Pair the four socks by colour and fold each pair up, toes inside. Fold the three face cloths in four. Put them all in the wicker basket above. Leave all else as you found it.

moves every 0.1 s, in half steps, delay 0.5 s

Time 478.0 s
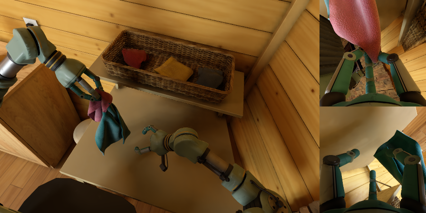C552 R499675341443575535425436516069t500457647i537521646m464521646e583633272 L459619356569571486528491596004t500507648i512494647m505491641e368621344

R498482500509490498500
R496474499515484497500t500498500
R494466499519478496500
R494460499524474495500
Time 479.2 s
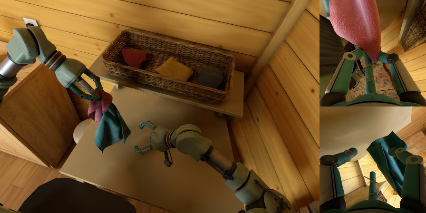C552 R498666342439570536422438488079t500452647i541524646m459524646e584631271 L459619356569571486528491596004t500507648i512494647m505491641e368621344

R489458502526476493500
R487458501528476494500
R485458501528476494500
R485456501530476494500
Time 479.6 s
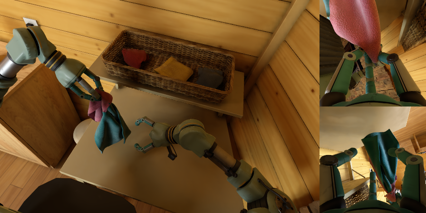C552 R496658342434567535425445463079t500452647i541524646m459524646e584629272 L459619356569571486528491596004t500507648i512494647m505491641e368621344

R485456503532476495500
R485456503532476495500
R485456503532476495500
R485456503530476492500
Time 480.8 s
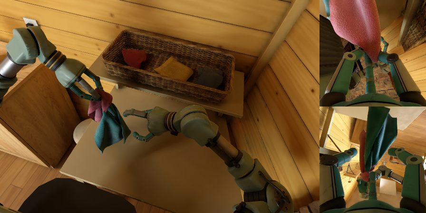C552 R489638345426557536447484416079t500452647i541524646m459524646e582626277 L459619356569571486528491596004t500507648i512494647m505491641e368621344

hold
R498494498
hold
hold
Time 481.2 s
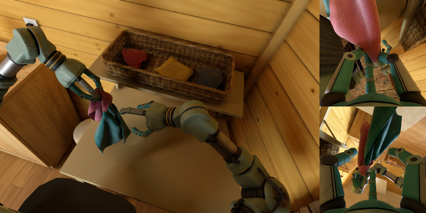C552 R488633345424554535456496410079t500452647i541524646m459524646e580626279 L459619356569571486528491596004t500507648i512494647m505491641e368621344

hold
R496504499t500504500i497498500m504498500
R491512502t500505500i496497500
R484524509t500505500i496497500m504498500
R477532513t500505500i496498500m504498500
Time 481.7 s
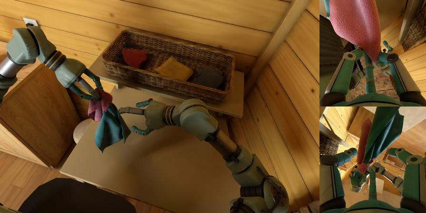C552 R487631346423554535458500409079t500452647i541524646m459524646e580625280 L459619356569571486528491596004t500507648i512494647m505491641e368621344

R472538516t500501500i499500500m501499500
R470542518t500509498i488493497m512493497
R468540518t500502500i497498500m503498500
R468536518t500510498i488493497m512493497
R466528515t500498501i503502502m497502502
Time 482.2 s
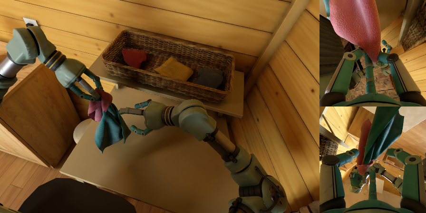C552 R486633346423554535458500409071t500456647i538522646m462522646e579627281 L459619356569571486528491596004t500507648i512494647m505491641e368621344

R468522516i504502501m496502501
R466516513
R469514512
R472508508
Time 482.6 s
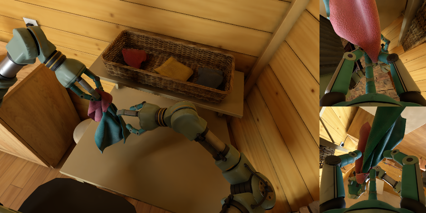C552 R481640350423554535458500409056t500463646i531518645m470518645e575632284 L459619356569571486528491596004t500507648i512494647m505491641e368621344

R480506506
R487502503
hold
hold
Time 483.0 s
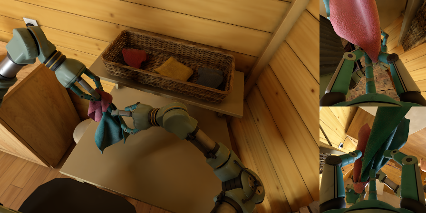C552 R476645353423554535458500409060t500462647i533519646m468519646e571635287 L459619356569571486528491596004t500507648i512494647m505491641e368621344

hold
Rt500503500i498499500m502499500
Rt500505500i496498500m504498500
Rt500505500
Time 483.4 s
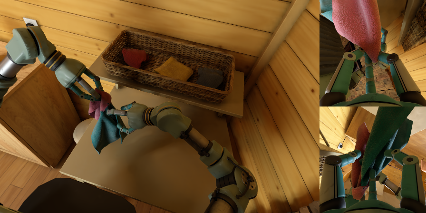C552 R472646354423554535458500409061t500461647i534519646m466519646e568636290 L459619356569571486528491596004t500507648i512494647m505491641e368621344

Rt500505500i496498500m504498500
Rt500505500i496498500m504498500
Rt500505500i496498500m504498500
Rt500505500i496498500m504498500
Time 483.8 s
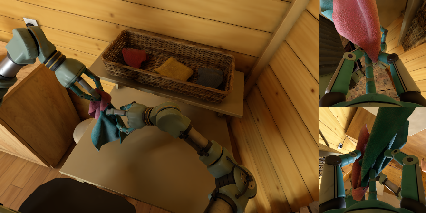C552 R472647354423554535458500409061t500462647i533519646m467519646e568636290 L459619356569571486528491596004t500507648i512494647m505491641e368621344

Rt500505500i496498500m504498500
Rt500505500i496498500m503498500
Rt500505500i496498500m504498500
Rt500505500i496498500m503498500
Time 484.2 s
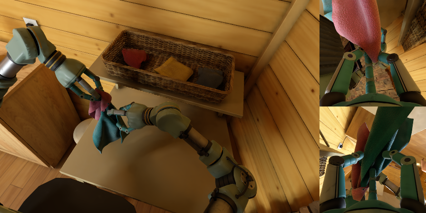C552 R471647354423554535458500409049t500469647i529517646m471517646e568636290 L459619356569571486528491596004t500507648i512494647m505491641e368621344

Rt500505500i497498500m504498500
Rt500505500i496498500m504498500
Rt500505500i496498500m503498500
Rt500505500i496498500m504498500
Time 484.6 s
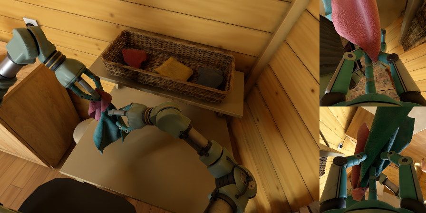C552 R472647354423554535458500409038t500475647i524514646m476514646e568636290 L459619356569571486528491596004t500507648i512494647m505491641e368621344

Rt500505500i496497500m504498500
Rt500505500i496497500m504498500
Rt500505500i496497500m504497500
Rt500505500i496497500m504497500
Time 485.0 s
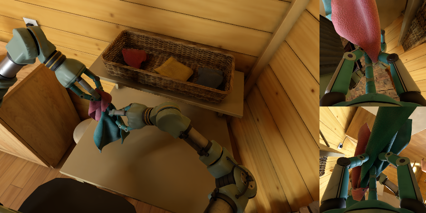C552 R472647354423554535458500409028t500481647i520512646m480512646e568636290 L459619356569571486528491596004t500507648i512494647m505491641e368621344

Rt500505500i496497500m504497500
Rt500506500i496497500m505497500
Rt500507499i495497500m505497500
Rt500508498i495497499m506496499
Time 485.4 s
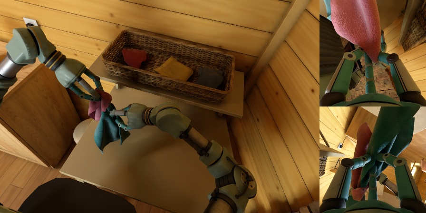C552 R472647354423554535458500409017t500487647i515509647m484510646e568636290 L459619356569571486528491596004t500507648i512494647m505491641e368621344

Rt500503498i494496499m507495499
Rt500508496i493495496m508495496
Rt500523487i476486483m524485483
Rt500534476i464479466m536478466
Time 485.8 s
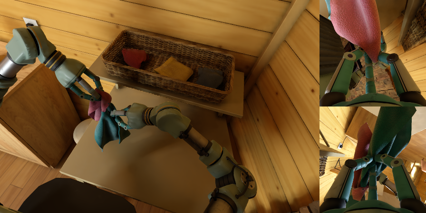C552 R472647354423554535458500409009t500491648i512507647m487508647e568636290 L459619356569571486528491596004t500507648i512494647m505491641e368621344

Rt500538470i460476457m541475457
hold
hold
hold
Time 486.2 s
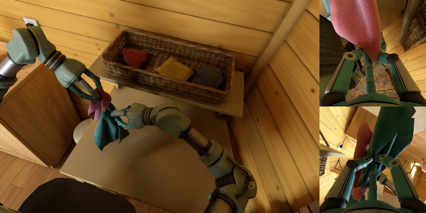C552 R472647354423554535458500409007t500491649i510506648m489507649e568636290 L459619356569571486528491596004t500507648i512495647m505491641e368621344

hold
hold
hold
hold
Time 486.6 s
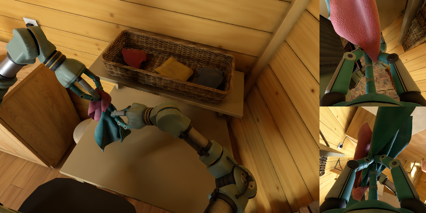C552 R472647354423554535458500409004t500494648i509507647m490508648e568636290 L459619356569571486528491596004t500507648i512495647m505491641e368621344

hold
hold
hold
hold
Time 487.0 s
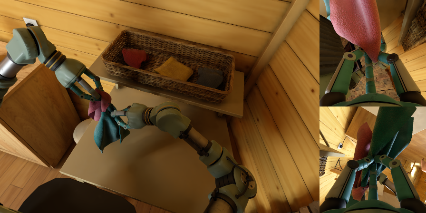C552 R472647354423554535458500409004t500494648i509507647m490508648e568636290 L459619356569571486528491596004t500507648i512495647m505491641e368621344

hold
hold
hold
hold
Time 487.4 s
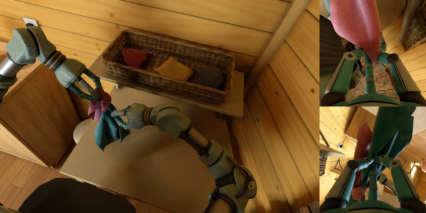C552 R472647354423554535458500409004t500494648i509507647m490508648e568636290 L459619356569571486528491596004t500507648i512495647m505491641e368621344

hold
hold
hold
hold
hold
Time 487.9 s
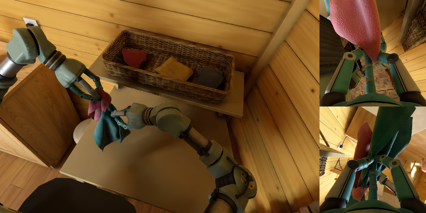C552 R472647354423554535458500409004t500494648i509507647m490508648e568636290 L459619356569571486528491596004t500507648i512495647m505491641e368621344

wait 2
L501498496m525523468
L501500496t500472478i466518469m520519476
L501506496t500499494i491504491m497505496
L501508496t500526499i518488499m469489505
L499512496t500531499i525483500m461484506
L499514496t500536499i528481501m457486505
L499516496t500520499i515491500m478494501
L501518496t500506500i505497500m492500500
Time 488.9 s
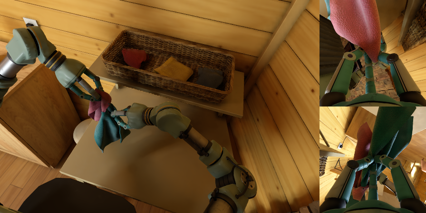C552 R472647354423554535458500409004t500494648i509507647m490508648e568636290 L459619356569571486528491596005t500507648i512494647m505490641e368621344

L501516496t500498501i499501501
L501514496t500497501
L498512498
L497510497t500499500
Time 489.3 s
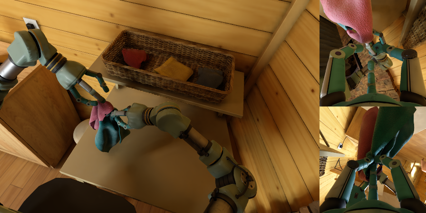C552 R472647354423554535458500409004t500494648i509507647m490508648e568636290 L459621356569571486528491595059t500538646i533481646m471479646e367623343

L497508497
L495506497
L495506497
R501496496 L493508496
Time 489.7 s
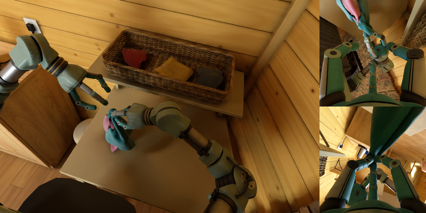C552 R472647354423554535458500409004t500494648i509507647m490508648e568636290 L459624356569571486528491595071t500544646i537478647m462478646e367625343

R503492495 L491508496
R506486491 L489510496500500498500
R511476488 L487510495499500496500
R516466483 L483512494499500494500
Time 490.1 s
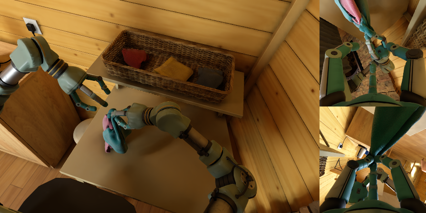C552 R471647354423554535458500409004t500494648i509507647m490508648e568636290 L459626356569571486528491595070t500543647i537479647m462479646e366626342

R521454480 L480512496498500489500
R524446474 L477512495499500487500
R526440473 L475514495497500485500
R529436469 L473514494497500485500
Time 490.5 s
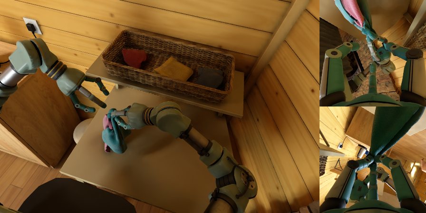C552 R472646354423554535458500409004t500494648i509507647m490508648e568636290 L457628356570570486528491596070t500543647i537479647m462479646e364628341

R531434470 L475512495497500485500e478542471
R531434468 L475512493498500483500
R531436470 L477512493497500485500
R529440471 L477512493497500485500
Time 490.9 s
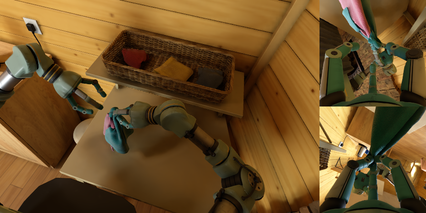C552 R475640351423554535458500409004t500494648i509507647m490508648e571631289 L454630355573567485528491596070t500543647i537479647m462479646e361632338

R526446475 L480508496497500487500
R521454478 L483506494496500489500
R516462483 L489504496498500491500
R511474486 L493502496499500494500
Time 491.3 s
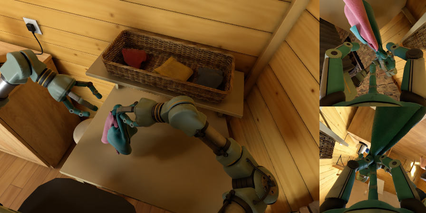C552 R480630347423554536458500409004t500494648i509507647m490508648e576624286 L450633354579560484527490596070t500543647i537479647m462479646e356638333

R506484491
hold
L498498498
hold
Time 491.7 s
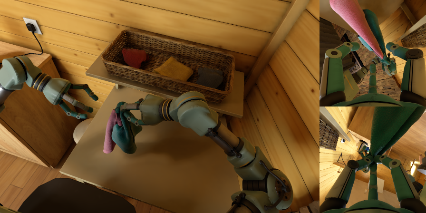C552 R484621343423554536458500409004t500494648i509507647m490508648e580618282 L447635354583553483526489596070t500543647i537479647m462479646e352643328

hold
hold
hold
hold
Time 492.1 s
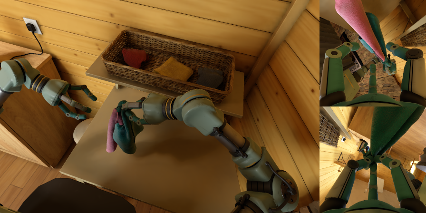C552 R485618341423554535458500409004t500494648i509507647m490508648e581616281 L446635354585550483526489596070t500543647i537479647m462479646e352645326

hold
hold
hold
hold
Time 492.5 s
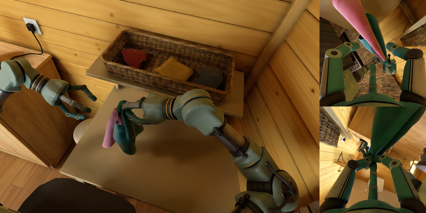C552 R486618342423554535458500409004t500494648i509507647m490508648e581616281 L445635354585550483526489596070t500543647i537479647m462479646e351645326

hold
hold
hold
hold
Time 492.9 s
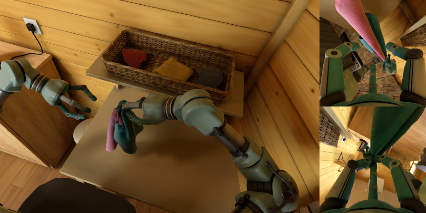C552 R486618342423554535458500409004t500494648i509507647m490508648e581616281 L445635354585551483526489596070t500543647i537479647m462479646e351645326

hold
hold
hold
hold
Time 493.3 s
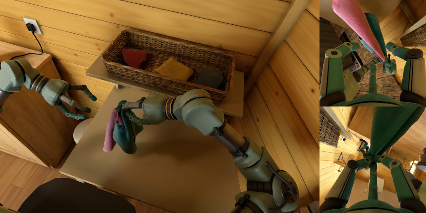C552 R486618342423554535458500409004t500494648i509507647m490508648e581616281 L445635354585551483526489596070t500543647i537479647m462479646e351645326

hold
hold
hold
hold
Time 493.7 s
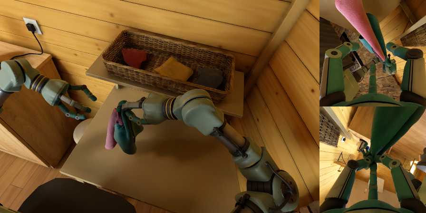C552 R486618342423554535458500409004t500494648i509507647m490508648e581616281 L445635354585551483526489596070t500543647i537479647m462479646e351645326

hold
hold
hold
hold
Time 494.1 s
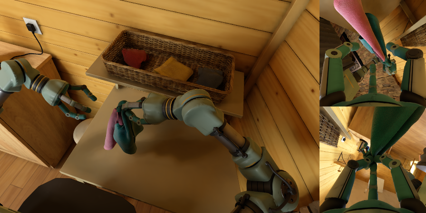C552 R486618342423554535458500409004t500494648i509507647m490508648e581616281 L445635354585551483526489596070t500543647i537479647m462479646e351645326

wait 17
R500496498500502500500
R500496498500504500500
R498498498500510500500
R498498500500516500500
R496496499502522500500
R496496501502526500500
R494496501502530500500
R493498503500534500500
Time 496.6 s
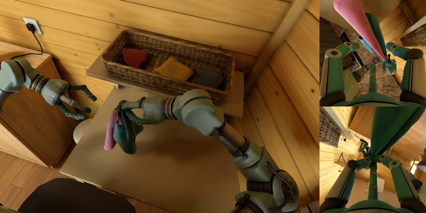C552 R486618342424554536457500410004t500494648i509507647m490508648e581616281 L445635354585551483526489596070t500543647i537479647m462479646e351645326

R491498502500538500500
R491498504500542500500
R489498504500544500500i461476458
R489496504500544500500
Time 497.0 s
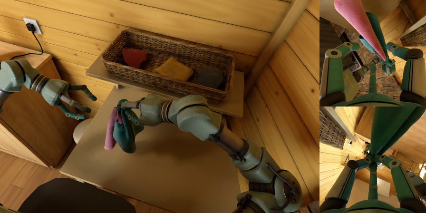C552 R485618342429554546446500416003t500494648i509507647m490508648e581614281 L445635354585551483526489596070t500543647i537479647m462479646e351645326

R489496504500546500500
R491496504500546500500m539475458
R491496504502546500500
R490496506502544502500
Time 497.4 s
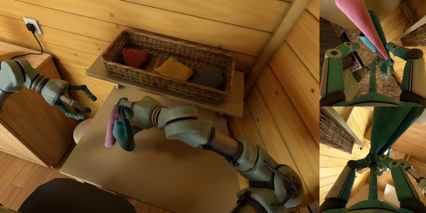C552 R484618344441554560429500429003t500494648i509507647m491508647e580611283 L445635354585551483526489596070t500543647i537479647m462479646e351645326

R491496504502542502500i461476459
R491496504500540502500
R493496503500536500500
R493496503500534500500
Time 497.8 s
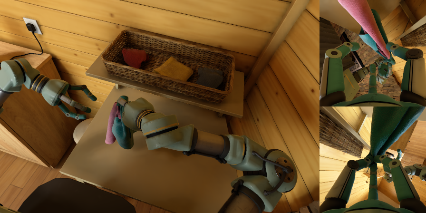C552 R483618345458554573414501450003t500494648i508507647m491508647e575604289 L445635354585551483526489596070t500543647i537479647m462479646e351645326

R495498503500528500500
R496498501500524500500
R498498500500518500500
R498496498500512500500
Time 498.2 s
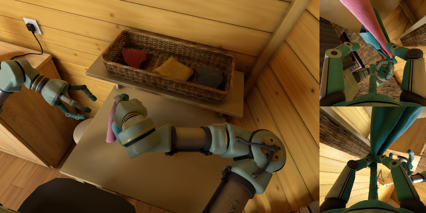C552 R482618347476553581404500471003t500494648i508506647m491508647e567596297 L445635354585551483526489596070t500543647i537479647m462479646e351645326

R500496498
hold
R502498498500502500500
hold
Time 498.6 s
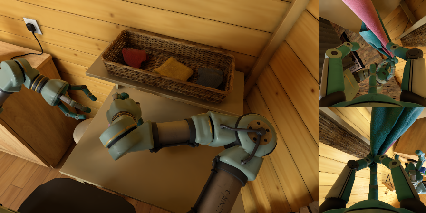C552 R481618348489553584401500486003t500494648i508506647m491508647e558587302 L445635354585550483526489596070t500543647i537479647m462479646e351645326

R501498496
hold
hold
hold
hold
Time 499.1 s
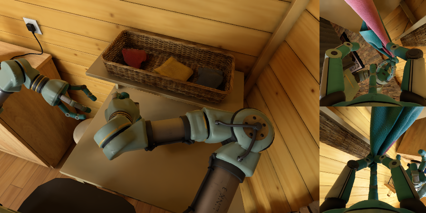C552 R481618348492553584400500490003t500494648i508506647m491508647e555584303 L445635354585551483526489596070t500543647i537479647m462479646e351645326

hold
R503498497
R503498495
hold
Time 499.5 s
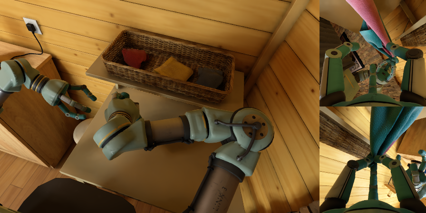C552 R481618348493554584400500491003t500494648i508506647m491508647e555584303 L445635354585550483526489596070t500543647i537479647m462479646e351645326

hold
hold
hold
hold
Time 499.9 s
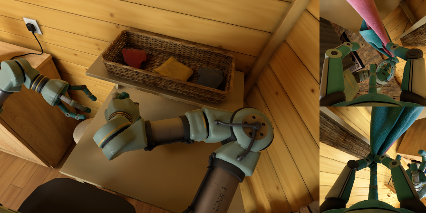C552 R481618348493554584400500491003t500494648i508506647m491508647e555584303 L445635354585550483526489596070t500543647i537479647m462479646e351645326

hold
hold
hold
hold
